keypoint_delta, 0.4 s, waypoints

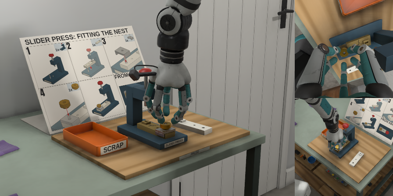R 50 384 1167, -6 99 9, 55 -4 83, 39, tips 0 -28 146, 26 -8 146, 16 22 146, -16 22 146, -26 -8 146. Base. Camera 475, 0 28 96, 100 1 0

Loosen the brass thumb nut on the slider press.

R493502500501500504495500496t500500500i500499500m501500500r500501500l500499500 B500500500
